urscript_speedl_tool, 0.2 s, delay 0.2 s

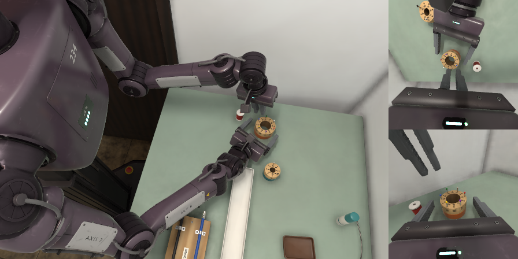R 201 850 424, 61 30 73, 77 0 -64, 96. L 181 761 452, 25 97 -4, -85 24 46, 12. Base. Camera 896, -4 89 45, 100 4 0

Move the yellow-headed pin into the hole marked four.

speedl(in_tool([-0.002, -0.002, 0.032, 0.01, -0.01, 0.01]), a=5) # right
rq_move(125) # right
speedl(in_tool([0.028, -0.005, 0.106, -0.45, 0.14, 0.00]), a=5) # left
rq_move(227) # left
set_base([0.000, 0.000, 0.00])
